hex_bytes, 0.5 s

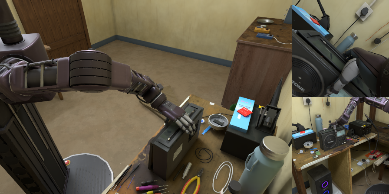R 108 505 478, 24 96 -15, 80 -28 -52, 81, tips 13 -16 100, 18 92 103, 3 95 102, -11 95 100, -23 89 85. Camera 1422, -2 60 80, 100 4 0

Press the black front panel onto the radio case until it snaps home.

8097DE7E77FC80D7D30038028128097FD78A8308006F7823801702826801754858
